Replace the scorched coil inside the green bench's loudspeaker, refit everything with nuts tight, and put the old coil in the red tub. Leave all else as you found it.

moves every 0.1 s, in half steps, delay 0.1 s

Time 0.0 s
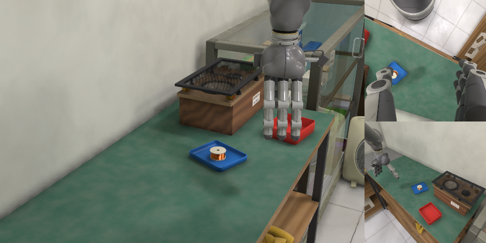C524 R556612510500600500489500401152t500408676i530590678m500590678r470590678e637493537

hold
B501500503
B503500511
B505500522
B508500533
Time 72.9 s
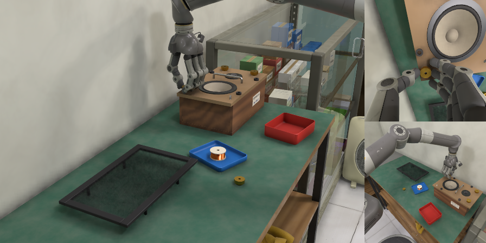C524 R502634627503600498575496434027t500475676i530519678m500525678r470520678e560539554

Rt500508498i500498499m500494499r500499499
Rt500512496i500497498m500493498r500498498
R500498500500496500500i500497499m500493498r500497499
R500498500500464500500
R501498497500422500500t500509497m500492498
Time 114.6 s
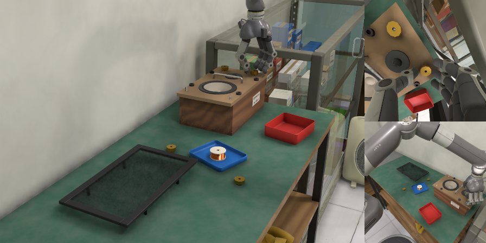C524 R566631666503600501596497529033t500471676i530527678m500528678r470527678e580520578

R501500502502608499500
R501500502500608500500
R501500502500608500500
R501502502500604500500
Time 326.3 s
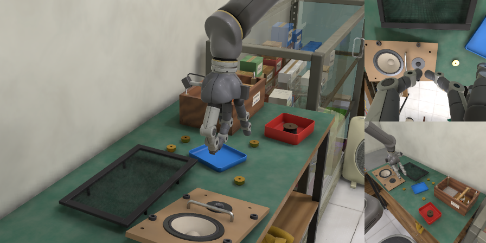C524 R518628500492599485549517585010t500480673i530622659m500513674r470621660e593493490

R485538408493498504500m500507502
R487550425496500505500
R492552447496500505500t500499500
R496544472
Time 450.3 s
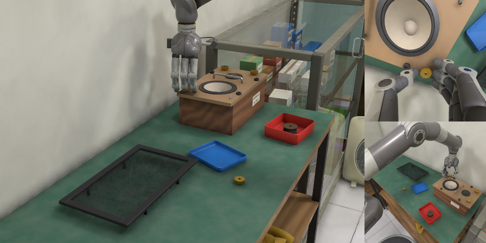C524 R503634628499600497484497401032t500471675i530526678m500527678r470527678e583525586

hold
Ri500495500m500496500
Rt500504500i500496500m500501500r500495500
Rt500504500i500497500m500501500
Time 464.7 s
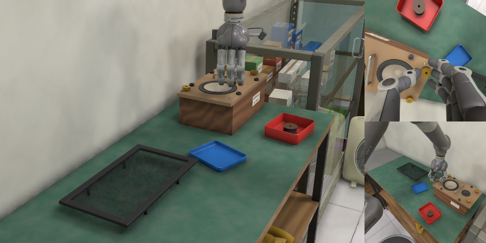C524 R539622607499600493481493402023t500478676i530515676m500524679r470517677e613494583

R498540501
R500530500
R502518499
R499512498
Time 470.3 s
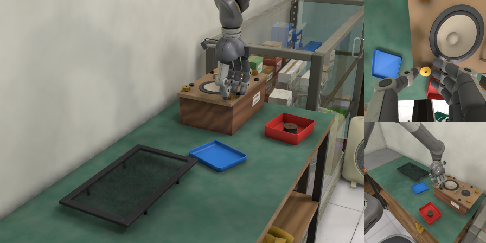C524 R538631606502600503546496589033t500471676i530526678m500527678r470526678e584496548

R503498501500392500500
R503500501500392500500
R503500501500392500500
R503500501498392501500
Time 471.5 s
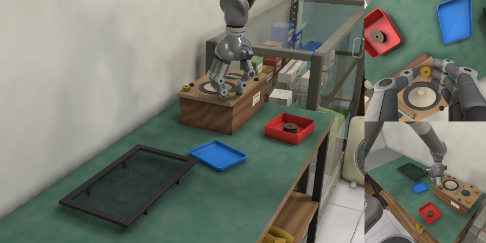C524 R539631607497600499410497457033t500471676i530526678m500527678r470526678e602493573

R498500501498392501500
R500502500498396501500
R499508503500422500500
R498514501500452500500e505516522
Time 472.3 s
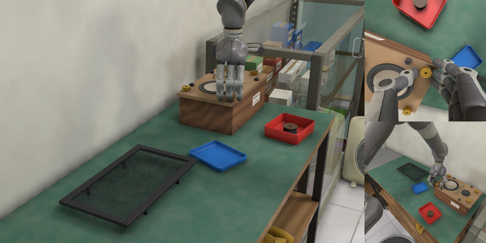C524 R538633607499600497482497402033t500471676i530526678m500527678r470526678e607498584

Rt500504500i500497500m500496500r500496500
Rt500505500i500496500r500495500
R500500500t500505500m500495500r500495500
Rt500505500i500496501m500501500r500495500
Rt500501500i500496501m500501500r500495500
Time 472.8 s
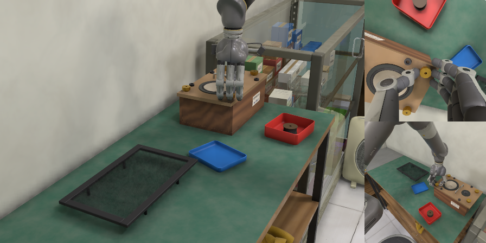C524 R538633607499600496482496402027t500475676i530523678m500525678r470522678e607498584

Ri500496500
Rt500503499i500500499m500497499r500500499
Rt500507498i500499499m500495499r500499499
Rt500511496i500498498m500493498r500497498
Rt500511496i500497499
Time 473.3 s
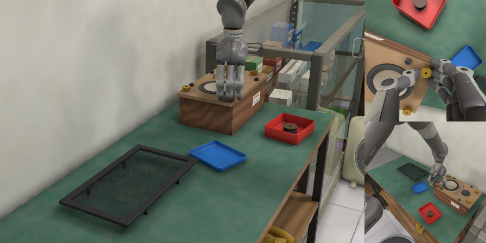C524 R538633607499600496482496402026t500476676i530520678m500525678r470518677e607498584

R500500500500508500500i500497499m500493498r500497499
R501500497500544500500
R501498497500584500500m500492498
R501498497500604500500
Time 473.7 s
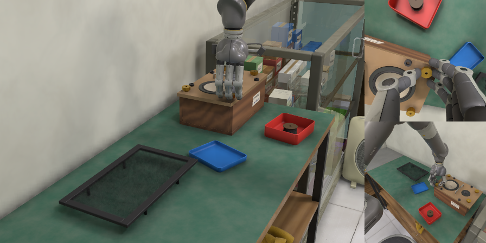C524 R538633607499600496468496405024t500478675i530517676m500525678r470515676e607497583

R500498496502608499500
R500500496502606499500
R498500496500606500500
R498498496500606500500
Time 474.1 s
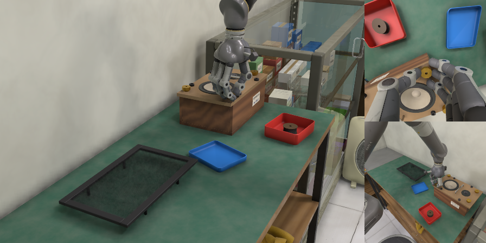C524 R539634607497600499410497457024t500478675i530516676m500525678r470515676e602494576

R496498497500606500500
R496498497502606499500
R496498497502608499500
R497500499500606500500
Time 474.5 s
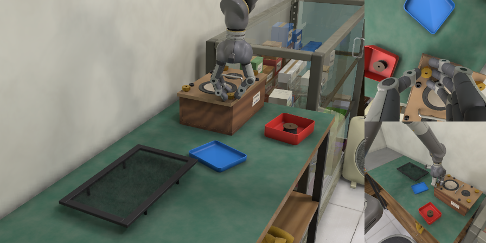C524 R539633606497600501407497536024t500478675i530516676m500525678r470515676e597493567

R496498500501606502500
R496498500502606499500
R496500500502606499500
R496500502500606500500m500491498
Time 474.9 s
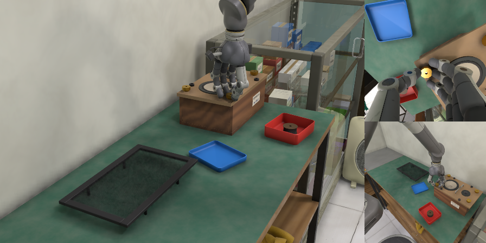C524 R538633606499600503462497593024t500478675i530516676m500525678r470515676e591493559

R497498504500606500500
R497500504500606500500t500508497
R497500504502606499500
R499498503502606499500
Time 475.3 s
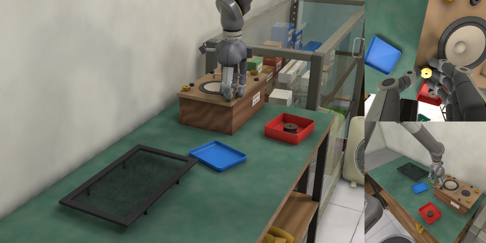C524 R538634606501600503541497591024t500478675i530516676m500525678r470515676e584496551

R499500503500606500500
R500500504500606500500
R500500504500606500500
R502500504500606500500e477522474
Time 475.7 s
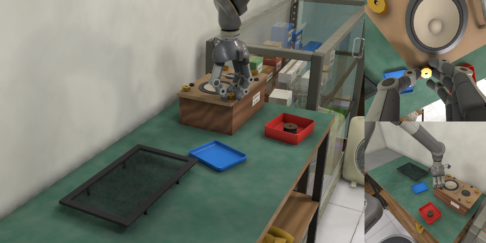C524 R537634606503600501594497533024t500478675i530516676m500525678r470515676e577501543

R502500504500606500500
R502500504500606500500
R503498501502598499500
R503500501502560499500
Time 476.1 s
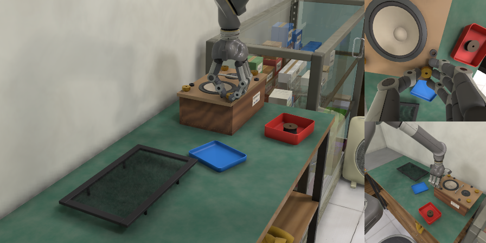C524 R537634607503600498589497454024t500478675i530516676m500525678r470515676e572506537

R502500499500522500500
hold
hold
R502498499t500506498m500493498
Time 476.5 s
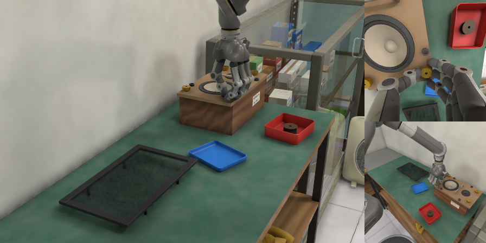C524 R538634607502600498572497431024t500478675i530516676m500525678r470515676e570509534

R502494499500496500500t500502499m500498499
R502490499500484500500t500499500i500501500m500501500r500501500
R502486499500466500500t500498500i500502500m500502500r500502500
R501488497500434500500t500497500i500504500m500504500r500504500
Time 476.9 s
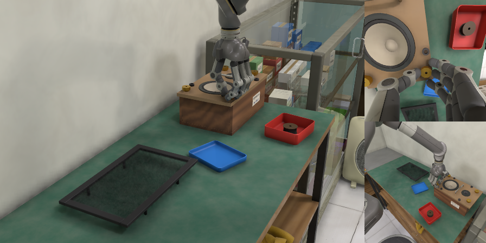C524 R538633607503600498576497435025t500477675i530516676m500526678r470515676e570508534

R499496498500404500500t500496500i500505500m500505500r500505500
R499500498500392500500t500495500i500507501m500501500r500508501
R499500498500390500500i500506501m500498499r500508501
R499498498500392500500i500505501r500506501
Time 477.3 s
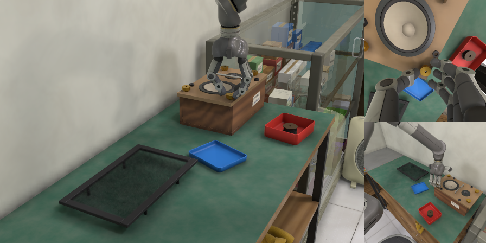C524 R538631607503600500600497494033t500474675i530521676m500530678r470520676e575502539

R501500497500392500500i500503501m500498500r500504501
R502500499500392500500
R502500499498392501500
R502498499498392501500
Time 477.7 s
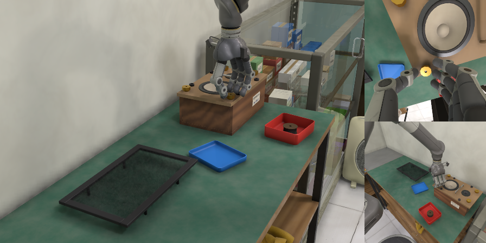C524 R538631606502600503571496570033t500471676i530526678m500527678r470526677e582497546

R502498499500392500500
R504500498500392500500
R502500499500392500500
R503500501500392500500e534490545
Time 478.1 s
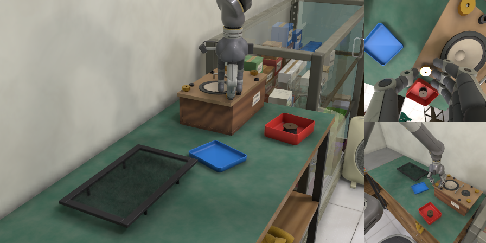C524 R538631606500600503496497600032t500471675i530526678m500527678r470526678e588493554

R503500501500390500500
R502500504500392500500
R501500502499392498500
R501500502499392498500
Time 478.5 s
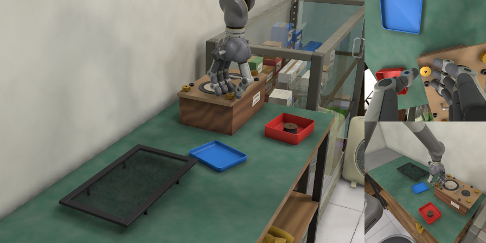C524 R538631606497600503424496564032t500471675i530526678m500527678r470526678e595491563

R501500502498392501500
R501500502498392501500
R501500502500392500500
R499500503500392500500
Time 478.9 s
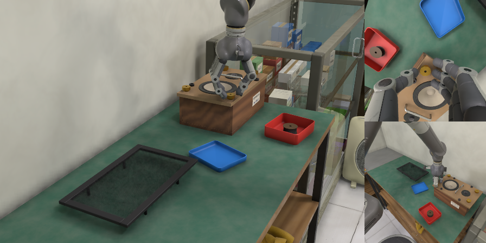C524 R539631607497600500401497487032t500471675i530526678m500527678r470526678e601492572

R499500503500392500500
R499500503500390500500
R498502501500396500500
R497508499500422500500
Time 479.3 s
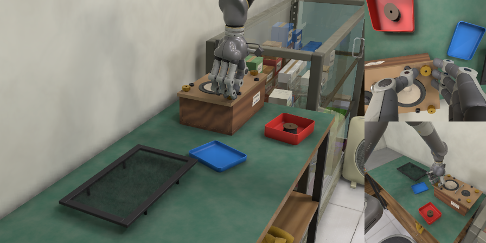C524 R538631607498600497443497418032t500471675i530526678m500527678r470526678e606495579

R499514498500452500500
R500510500500478500500
hold
hold
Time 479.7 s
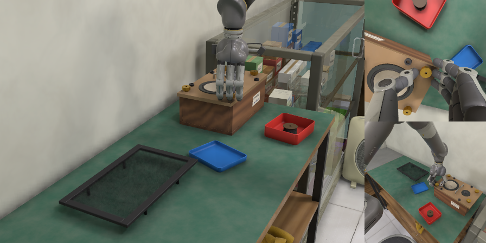C524 R538633607499600497482497402032t500471675i530526678m500527678r470526678e607497583

Rt500503500i500496500m500495500r500497500
Rt500504500r500496500
Ri500495500m500499499
Rt500504500i500495500m500500499r500496500
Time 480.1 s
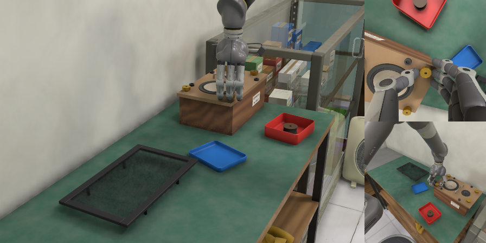C524 R538633607499600497482497402028t500474675i530523678m500525679r470524678e607497583

Rt500499500r500496500
Ri500496500
Rt500500501i500501500r500501500
Rt500505499i500499500m500498500r500500499
Rt500509497i500498499m500496499r500498499
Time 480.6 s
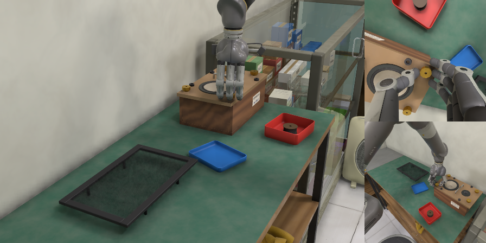C524 R538633607499600497481497402029t500474676i530519678m500526678r470521678e607497583

Rt500511496i500495498m500494498r500496499
R500500500500506500500
R499500498500544500500m500493498
R501498497500586500500t500508498
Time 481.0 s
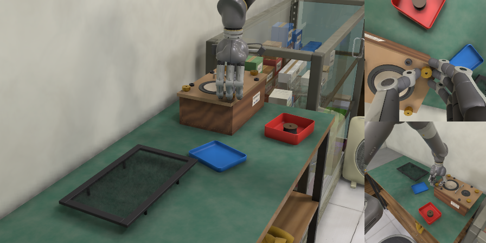C524 R538634607499600497475497403026t500477675i530515676m500526678r470517676e607497583

R501498497500604500500i500499500r500499500
R501498497500608500500
R502498495500608500500r500499500
R500498496500606500500t500508497i500499500m500493498r500499500
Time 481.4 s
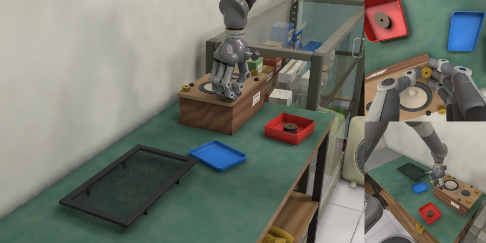C524 R539633607497600498415497448024t500478675i530514676m500525678r470516676e603495577

R499500494500606500500
R497500495500608500500t500509497r500499500
R497498495500608500500
R496498497500608500500
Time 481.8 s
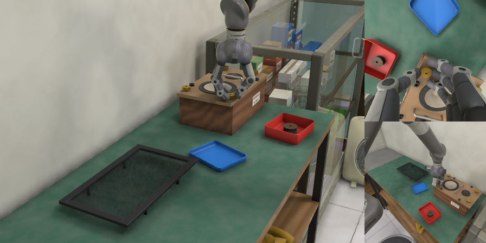C524 R539634606497600501404497526024t500478675i530514676m500525678r470516676e598493569

R496498497500608500500m500492498
R496498500502606499500
R496498500502606499500
R496498500503606501500
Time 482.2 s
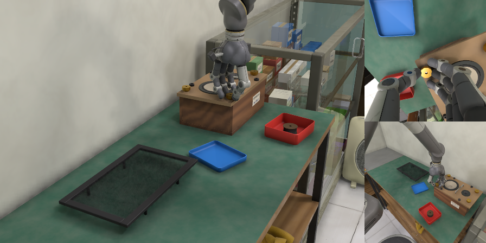C524 R539634606499600503452497588024t500478675i530514676m500525678r470515676e592493560

R496500502501608502500
R496500502500608500500
R497498504500608500500i500499500
R497498504502608499500
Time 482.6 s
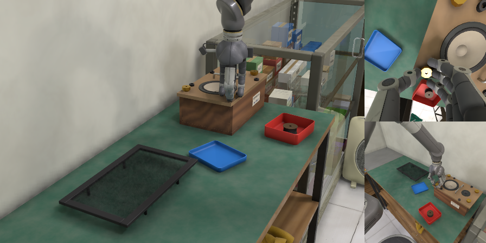C524 R538634606501600503531497595023t500479675i530514676m500525678r470515676e585495552

R497500504502606499500
R498500505500606500500r500499500
R500498504500606500500m500491498
R502500504500606500500
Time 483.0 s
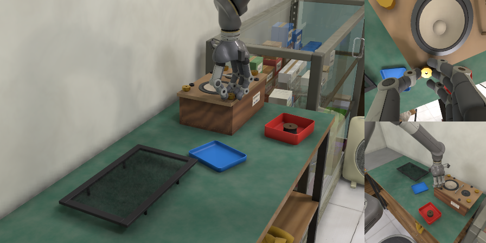C524 R537633606503600501591497542023t500479675i530513676m500525678r470515676e578500544

R502500504502606499500e476524472
R502500504502606499500
R504500503500606500500
R503500501500600500500
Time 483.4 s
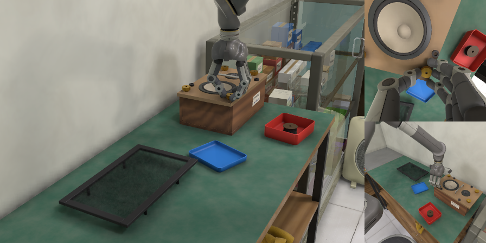C524 R537634607503600499593497463023t500479675i530513676m500525678r470514676e573505538

R503500501500562500500
hold
hold
hold
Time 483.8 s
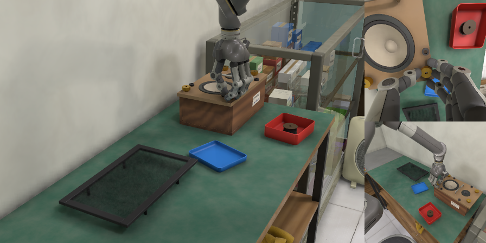C524 R537634607502600498573497432023t500479675i530513676m500525678r470514676e570509534

R502498499t500504499m500495499
R502496499500498500500t500499500m500499500
R502490499500484500500t500498500i500502500m500502500r500502500
R502488499500464500500t500497500i500503500m500503500r500503500
R499492498500434500500t500497500i500505500m500504500r500505500
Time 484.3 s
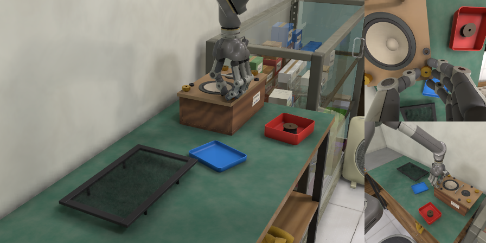C524 R538632607502600498579497438026t500477675i530513676m500526678r470515676e570508534

R499498498500406500500t500496500i500510501m500504500r500508501
R499498498500394500500t500496500i500510501m500500499r500509501
R501498497500392500500i500508501m500498499r500507501
R501500497500390500500t500498500i500505501
